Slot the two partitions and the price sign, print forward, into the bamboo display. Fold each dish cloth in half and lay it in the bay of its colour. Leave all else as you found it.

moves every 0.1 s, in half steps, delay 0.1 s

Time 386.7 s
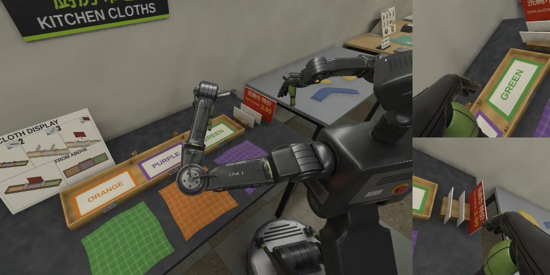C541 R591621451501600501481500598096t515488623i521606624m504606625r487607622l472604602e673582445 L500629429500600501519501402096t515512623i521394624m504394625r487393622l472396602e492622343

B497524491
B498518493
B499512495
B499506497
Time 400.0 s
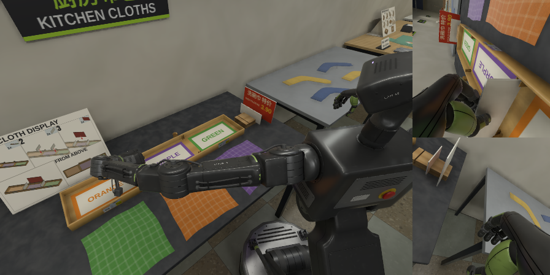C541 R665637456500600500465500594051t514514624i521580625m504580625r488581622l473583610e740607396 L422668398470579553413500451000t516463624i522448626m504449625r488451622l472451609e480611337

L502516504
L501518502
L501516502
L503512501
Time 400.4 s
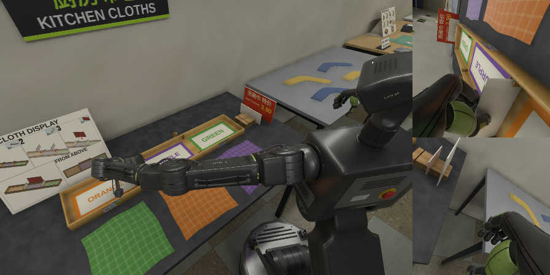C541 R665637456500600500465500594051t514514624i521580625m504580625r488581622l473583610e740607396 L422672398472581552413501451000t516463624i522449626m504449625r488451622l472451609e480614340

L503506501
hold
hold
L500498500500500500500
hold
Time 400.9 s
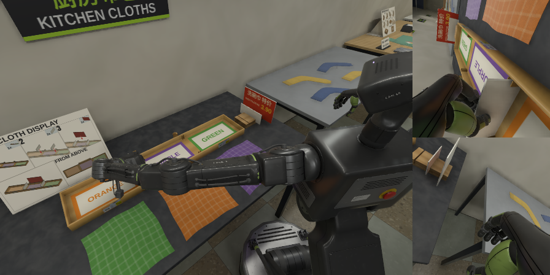C541 R665637456500600500465500594051t514514624i521580625m504580625r488581622l473583610e740607396 L422672398471580552413501451000t515463624i522449626m504449625r488451622l472451609e480615341

L501500502
hold
L503498501
hold
hold
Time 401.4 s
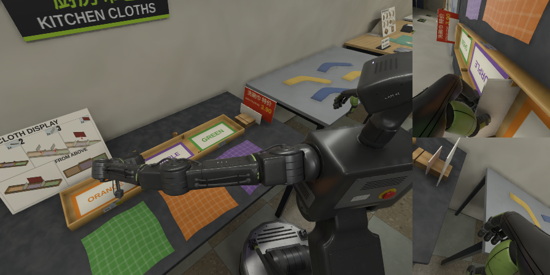C541 R665637456500600500465500594051t514514624i521580625m504580625r488581622l473583610e740607396 L421672398471580552413501451000t515463624i522449626m504449625r488451622l472451609e480614341

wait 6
Lt500491497i499506498m500501499r500502499
Lt501500500i500501500m500501500r500501500
Lt500502500i500498500m500498500r500498500l500498500
Lt500504500i500493501m500496500r500495500l499496500
Lt499509500i501487500m500488500r500482501l500487500
Lt499515499i501479499m500485500r501486500l500480500
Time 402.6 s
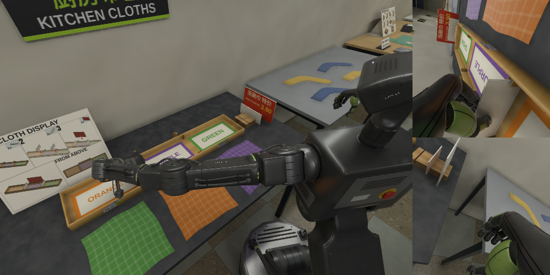C541 R665637456500600500465500594051t514514624i521580625m504580625r488581622l473583610e740607396 L421672398471580552413501451003t516466625i522448626m504447625r487449622l472449609e480614341

Lt500509500i499486499m500488501r501492499l501484500
Lt500503500i499494499r500494499
Lt500498500l501497500
hold
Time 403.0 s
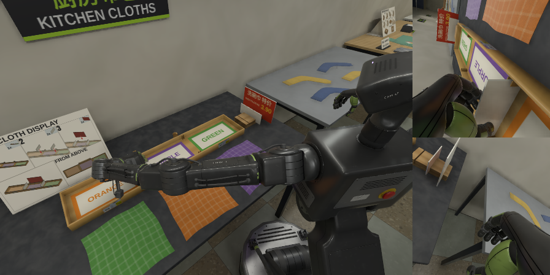C541 R665637456500600500465500594051t514514624i521580625m504580625r488581622l473583610e740607396 L421672398471580552413501451031t515477624i521430626m503432625r488434622l472430609e480614341

Ll500499500
Lm501499500
hold
hold
L503488501
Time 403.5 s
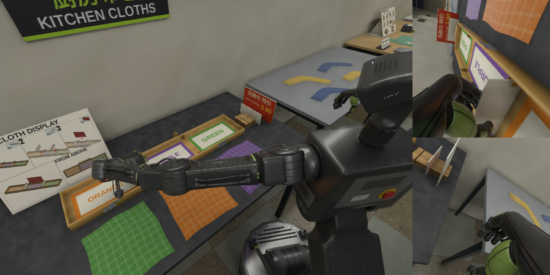C541 R665637456500600500465500594051t514514624i521580625m504580625r488581622l473583610e740607396 L421672398471580552413501451029t515475624i521431626m504431626r488430622l472429609e480614341

L503474501498500501500
L506456504
L514438511
L534442526499500498500
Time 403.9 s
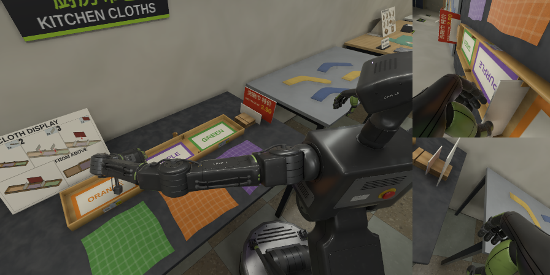C541 R665637456500600500465500594051t514514624i521580625m504580625r488581622l473583610e740607396 L422666399471581552413500451029t515475624i521431626m504431626r488430622l472429609e480612338

L563468546498498496500
L585488560497498497500
L591494563497500497500
L590494566497500495500
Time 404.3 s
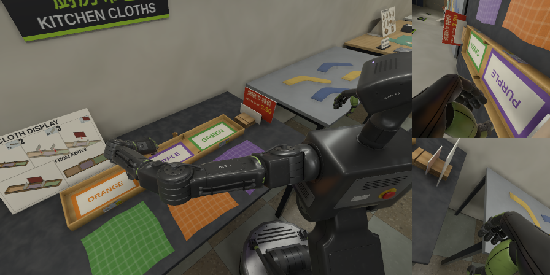C541 R665637456500600500465500594051t514514624i521580625m504580625r488581622l473583610e740607396 L436660409472582550414501450029t515475624i521431626m504431626r488430622l472429609e482606329

L588496565497498495500
L589496564498498496500
L589494564498500496500
L589494564497500495500
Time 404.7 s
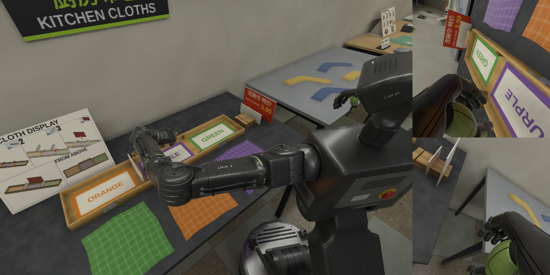C541 R665637456500600500465500594051t514514624i521580625m504580625r488581622l473583610e740607397 L455659423474584547414502449029t515475624i521431626m504431626r488430622l472429609e482604327

L589494564497498495500
L589494564498498496500
L589494562498498496500
L587494563498498496500
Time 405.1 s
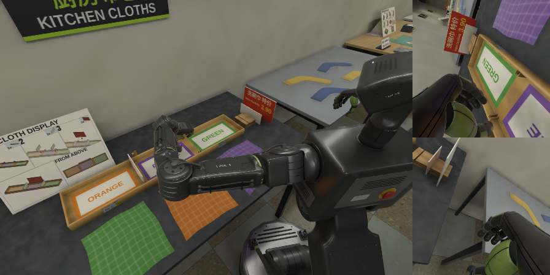C541 R665637456500600500465500594051t514514624i521580625m504580625r488581622l473583610e740607397 L475658437476586545415504448029t515475624i521431626m504431626r488430622l472429609e481606332

L587494563497498495500
L589494564496500495500
L588494565497500497500
L589496564498498496500
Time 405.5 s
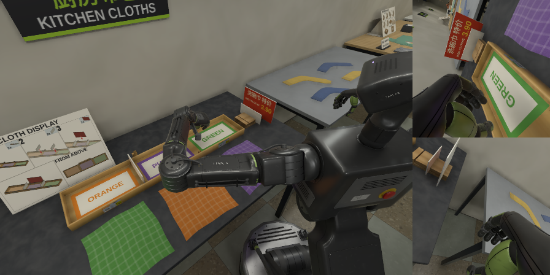C541 R665637456500600500465500594051t514514624i521580625m504580625r488581622l473583610e740607397 L494657451478588543415505447029t515475624i521431626m504431626r488430622l472429609e479614343

L589496562497498495500
L589494562497498495500e511526581
L587494563498498496500
L589494562498498496500
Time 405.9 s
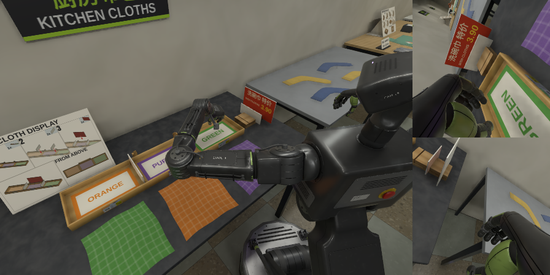C541 R665637456500600500465500594051t514514624i521580625m504580625r488581622l473583610e740607397 L513657465481590540416506446029t515475624i521431626m504431626r488430622l472429609e481621360

L588494561498498496500
L586494562498498496500
L588496561496498495500
L589494562
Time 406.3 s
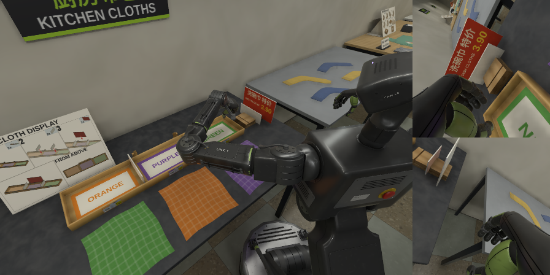C541 R665637456500600500465500594051t514514624i521580625m504580625r488581622l473583610e740607397 L532656478483591538417507444029t515475624i521431626m504431626r488430622l472429609e487626379

L588494561498498496500
L588494561498498496500
L586494562498500496500e564496576
L586494562498500496500e569492572
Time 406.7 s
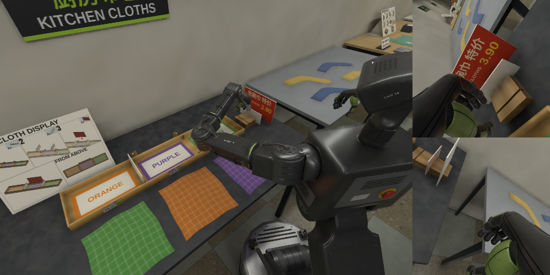C541 R666637456500600500465500594051t514514624i521580625m504580625r488581622l473583610e740607397 L551656492485592535418508443029t515475624i521431626m504431626r488430622l472429609e499628398

L583494561498498496500e572492566
L568504548498498496500e562498548
L544518528
L518522511
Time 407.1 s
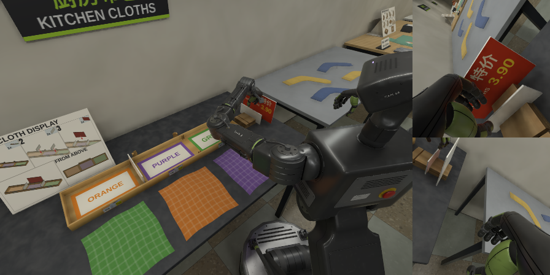C541 R666637456500600500465500594051t514514624i521580625m504580625r488581622l473583610e740607396 L568656504487594533419508442029t515475624i521431626m504431626r488430622l472429609e514626412

hold
hold
hold
L499498498
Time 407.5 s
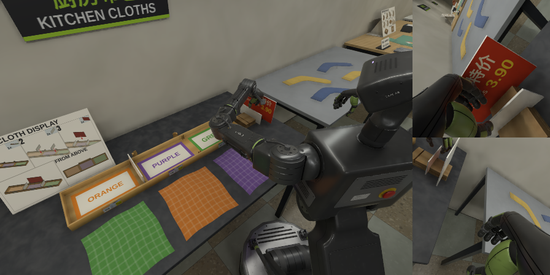C541 R666637456500600500465500594051t514514624i521580625m504580625r488581622l473583610e740607396 L569659505487593533419509442029t515475624i521431626m504431626r488430622l472429609e517627413

L499506498
L497518497
L496530495499498498500
L497538497
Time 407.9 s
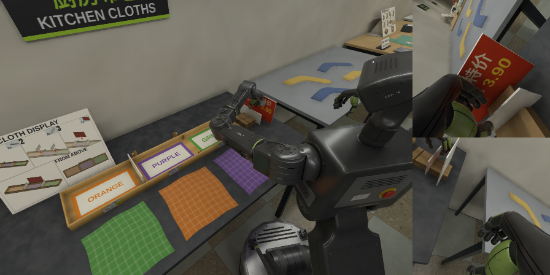C541 R666637456500600500465500594051t514514624i521580625m504580625r488581622l473583610e740607396 L569661505487593533419509442029t515475624i521431626m504431626r488430622l472429609e517628413

L498540496
L498534496
L498524496
hold
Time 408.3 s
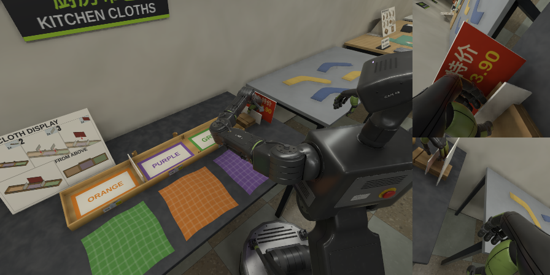C541 R666637456500600500465500594051t514514624i521580625m504580625r488581622l473583610e740607396 L569670505487594533419509442029t515475624i521431626m504431626r488430622l472429609e517633412

L499500498
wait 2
Lt500495500i500506500m500506500r500505500l500505500
hold
Li500506500m500506500r500505500l500505500
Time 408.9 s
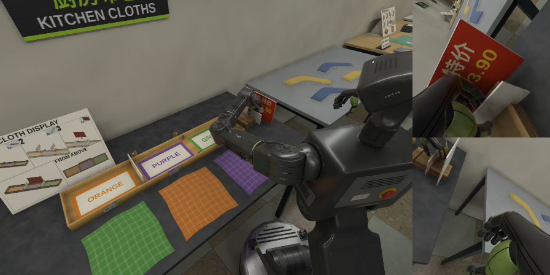C541 R666637456500600500465500594051t514514624i521580625m504580625r488581622l473583610e740607396 L569670505487594533419509442027t515474624i521432626m504432626r488431622l472430609e517633412

Lt500496500i500506500m500506500r500505500l500505500
Lt500496500i500506500m500506500r500505500l500506500
Lt500496500i500506499m500506499r500505500l500506500
Lt500496500i499507499m500506499r500506500l500506500
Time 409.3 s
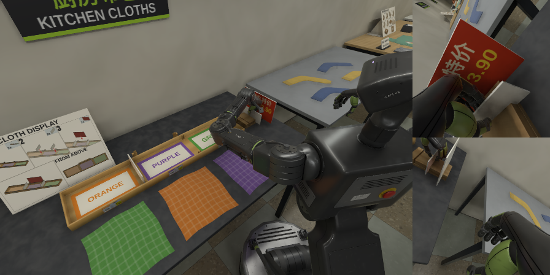C541 R666637456500600500465500594051t514514624i521580625m504580625r488581622l473583610e740607396 L569670505487594533419509442013t515469624i522440626m504441626r488439622l472437609e517633412

Lt500496500m500505500r500505500l500506500
Lt500496500i500504500m500504500r500506500l500506500
Lt500496500i500504500m500504500r500505500
Lt500499500i500499500m500501500r500505500l501503500
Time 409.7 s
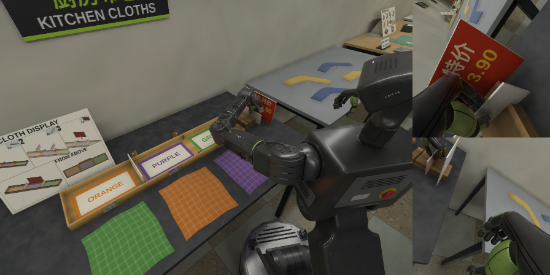C541 R666637456500600500465500594051t514514624i521580625m504580625r488581622l473583610e740607396 L569670505487594533419509442002t515464624i521446625m504447626r487445622l472445610e517633412

Lt501493498i500503499m500502499r500505500l501504500
Lt501486495i499506497m500503498r500503499
Lt502481492i499509496m500505497r501505498
Lt502482493
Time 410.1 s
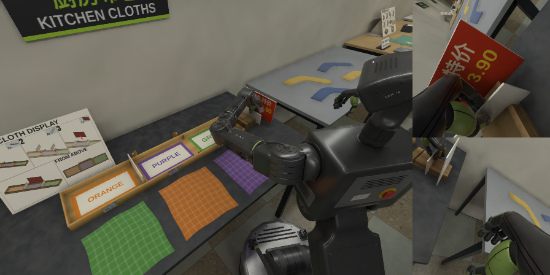C541 R666637456500600500465500594051t514514624i521580625m504580625r488581622l473583610e740607396 L569670505487594533419509442000t515463624i521448625m504448626r487448623l473450610e517633412

Lt502482493i500509496m500506497l500501500
Li500509497
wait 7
L497490499
L497474499
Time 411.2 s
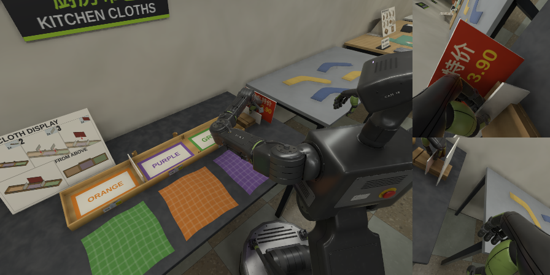C541 R666637456500600500465500594051t514514624i521580625m504580625r488581622l473583610e740607396 L569670505487594533419509442000t515462624i521448625m504448625r487448623l473451610e517633412

L493454494
L485440487m501505498r501506497
L465448472
L437472454501502502500t501482493i499510495r500502499e441484459
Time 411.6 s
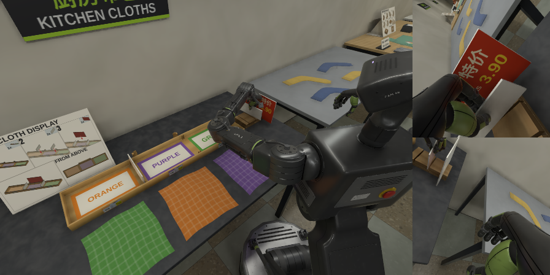C541 R666637456500600500465500594051t514514624i521580625m504580625r488581622l473583610e740607396 L567661503487594533419509442000t516462624i521448625m504449625r488451621l473451610e515630412

L415490440e428492441
L409494437498502501500
L411496436
L414494438498504501500
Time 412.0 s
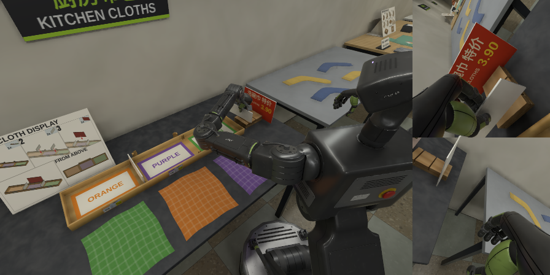C541 R665637456500600500465500594051t514514624i521580625m504580625r488581622l473583610e740607396 L549659491486593533419508443000t516462624i522448625m505449625r487451622l473451610e501628400

L414494438
L411494438
L413496437498502501500
L413494437
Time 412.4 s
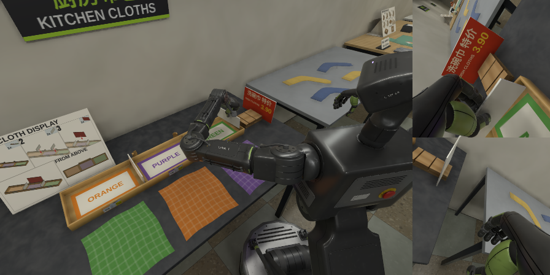C541 R666637456500600500465500594051t514514624i521580625m504580625r488581622l473583610e740607396 L530658478487593533418508444000t516462624i522448625m505449625r487451622l473451610e490627384

L411494438498504501500
L411494438
L413494437498502501500t499482493i498511496m500503498r501502499
L413494437499502503500
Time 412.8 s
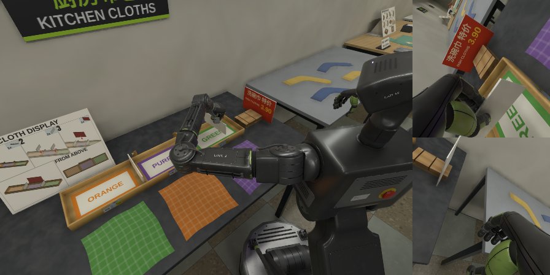C541 R665637456500600500465500594051t514514624i521580625m504580625r488581622l473583610e740607396 L511657464487594533416507446000t516462624i522448625m505449625r487451622l473451610e483624367

L414494438
L414494438498502501500
L417494439498502501500
L420496442498502501500
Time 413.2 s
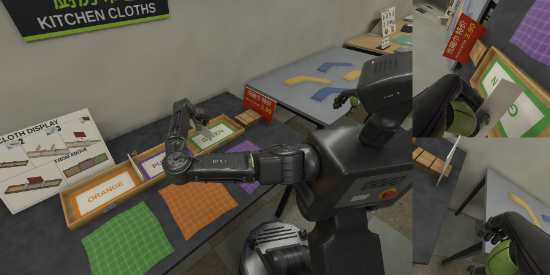C541 R665637456500600500465500594051t514514624i521580625m504580625r488581622l473583610e740607396 L492656451486594532415506447000t515462624i520447625m504449625r488451621l473451610e480619353

L440504455498502501500
L466518474
L486520489
L497510497
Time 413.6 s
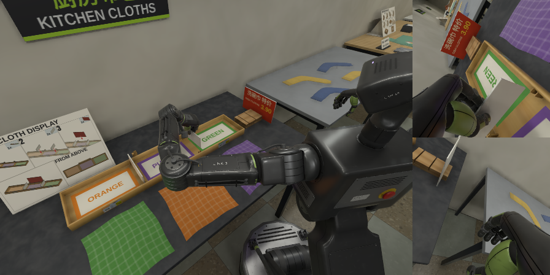C541 R665637456500600500465500594051t514514624i521580625m504580625r488581622l473583610e740607396 L481659443487594532415505448000t515462624i520447625m504449625r488451621l473451610e479615346

hold
hold
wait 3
L505498502
hold
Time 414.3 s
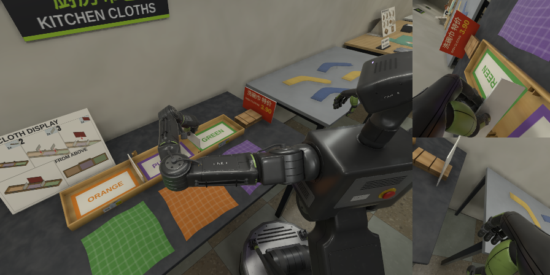C541 R665637456500600500465500594051t514514624i521580625m504580625r488581622l473583610e740607396 L480660443486594532415505448000t515462624i520447625m504449625r488451621l473451610e479615345

hold
hold
L503498497501504502500
L503500497502506504500
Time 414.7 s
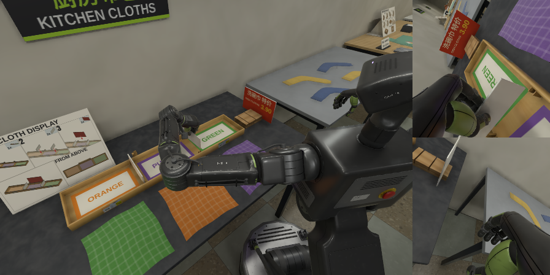C541 R665637456500600500465500594051t514514624i521580625m504580625r488581622l473583610e740607397 L481660443486594532415505448000t515462624i520447625m504449625r488451621l473451610e479615346

L503500497501506506500
L505502497501506506500
L505502497501506506500
L503506497500506504500
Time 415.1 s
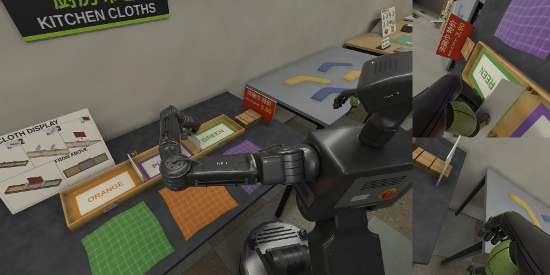C541 R665637456500600500465500594051t514514624i521580625m504580625r488581622l473583610e740607397 L481661443484593533412502452000t515462624i520447625m504449625r488451621l473451610e479615345

L501510497501504502500
L502514499
L505512496i500512494m500503499r500501499
L506510493
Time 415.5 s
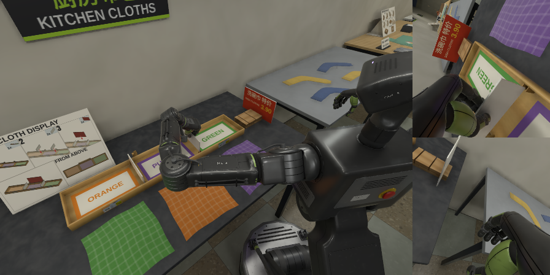C541 R665637456500600500465500594051t514514624i521580625m504580625r488581622l473583610e740607396 L481663443484593534411501454000t515462624i520447625m504449625r488451621l473451610e479616345

L504508494497500499500
L502506499497500497500
L501506502494500496500
L500508500494500496500
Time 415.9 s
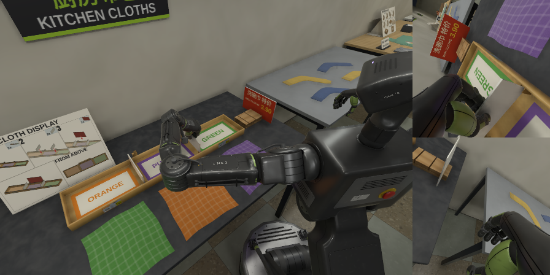C541 R665637456500600500465500594051t514514624i521580625m504580625r488581622l473583610e740607396 L482666442485593532411501454000t516462624i522447625m504449625r488451621l473451610e479616345

L499510503497500497500
L497514503497500497500
L498516501t499483494i498512495r500501500
L500518500497500499500
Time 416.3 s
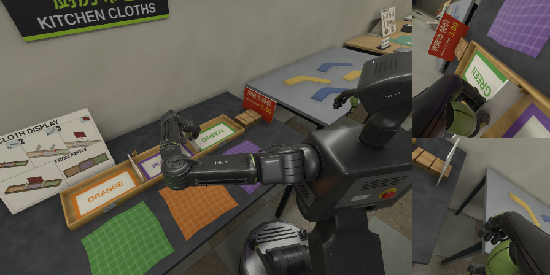C541 R665637456500600500465500594051t514514624i521580625m504580625r488581622l473583610e740607396 L482668443487595529411502454000t515462624i522447625m504449625r488451621l473451610e480618348

L500522500
L498524501e500500504
L498522501
hold
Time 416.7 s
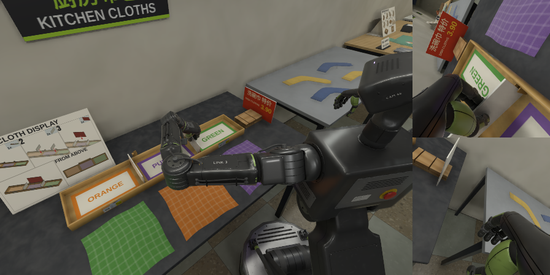C541 R666637455500600500465499594051t514514624i521580625m504580625r488581622l473583610e740607396 L482670443487595529411502454000t514462624i521447625m504449625r487450622l473451610e480618349

hold
L497504499
L497494499
L498482501t502483493
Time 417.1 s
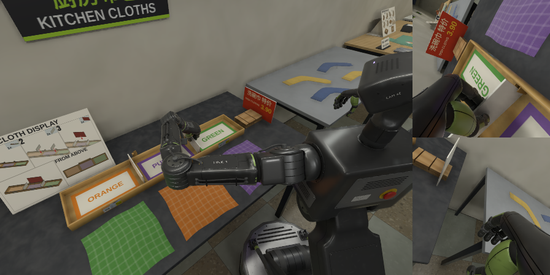C541 R666637456500600500465500594051t514514624i521580625m504580625r488581622l473583610e740607396 L482670443487595529411502454000t514462624i521447625m504448625r487450622l473451610e480618349

L501472502
L502466499
L502466499
L502468499
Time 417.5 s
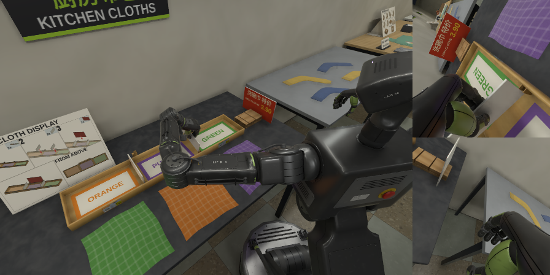C541 R665637456500600500465500594051t514514624i521580625m504580625r488581622l473583610e740607396 L481665443487595528411502454000t514462624i521447625m504448625r487450622l473451610e480617349

L500474500
L500484500
Lt503483494
hold
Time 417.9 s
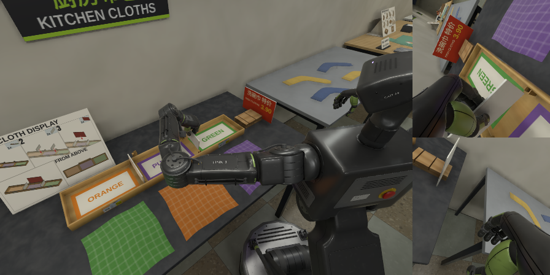C541 R665637456500600500465500594051t514514624i521580625m504580625r488581622l473583610e740607397 L481661443487595528411502454000t514462624i521447625m504448625r487450622l473451610e479617349

hold
L502500499499500498500
L502502499497498497500
L502502499494498496500
L502502499491498495500
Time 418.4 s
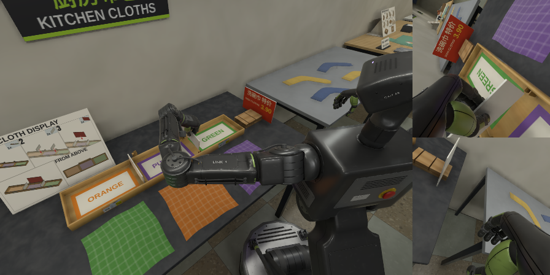C541 R665637456500600500465500594051t514514624i521580625m504580625r488581622l473583610e740607396 L481661443488596527412502453000t514462624i521447625m504448625r487450622l473451610e479617349

L500502500493496494500
L500502500494496496500
L502502499494498496500
L502504499494498496500
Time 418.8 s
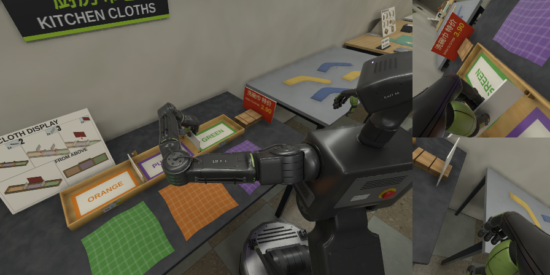C541 R665637456500600500465500594051t514514624i521580625m504580625r488581622l473583610e740607396 L481662443491597521413503451000t514462624i521447625m504448625r487450622l473451610e480618352

L502510499495498498500
L501514497
L503514497
L504510494500500500500
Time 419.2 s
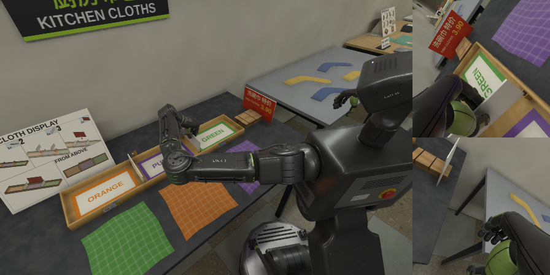C541 R665637456500600500465500594051t514514624i521580625m504580625r488581622l473583610e740607396 L481665443493598518413503450000t514462624i521447625m504448625r487450622l473451610e480619353

L505508496499500498500
L504506498497500497500
L501506502496500495500
L498508501494500496500
